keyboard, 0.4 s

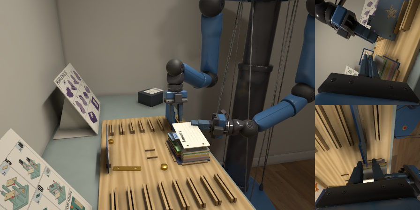R 86 397 873, 4 98 -18, 98 0 21, 28. L 157 397 815, -100 -4 9, -3 99 13, 2. Base. Camera 489, 0 36 93, 100 -1 0

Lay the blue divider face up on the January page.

R> a6 f20 w26 L> f2 x2
